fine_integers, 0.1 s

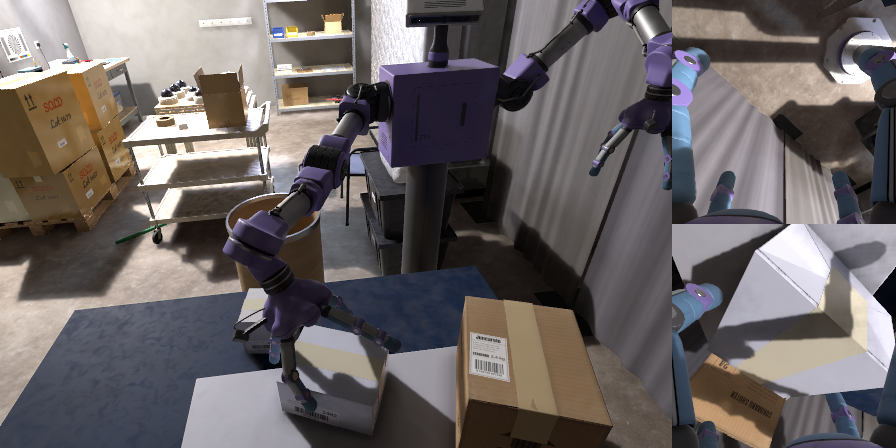R 803 -473 1050, 26 42 -87, -85 52 0, 171, tips 0 -96 179, 146 0 157, 0 95 179, -146 0 157. L 444 406 1199, 0 0 -100, 0 -100 0, 195, tips 0 110 179, 110 0 179, 0 -110 179, -110 0 179. Camera 1301 -511 1657, -85 10 -52, 15 99 -5
80289,-47339,104981,-13022,23316,3483,17122,0,-9564,17855,14621,-1,15727,0,9519,17896,-14621,-1,15728,44413,40567,119926,-31408,2,5,19540,0,10979,17881,10987,2,17877,1,-10987,17877,-10987,2,17877

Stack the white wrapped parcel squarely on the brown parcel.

80416,-47291,104721,-13033,23320,3400,17102,0,-9562,17861,14661,-2,15669,0,9496,17898,-14660,-1,15671,44410,40575,119946,-31412,-1,-6,19540,0,10979,17881,10987,2,17877,1,-10986,17877,-10987,2,17877
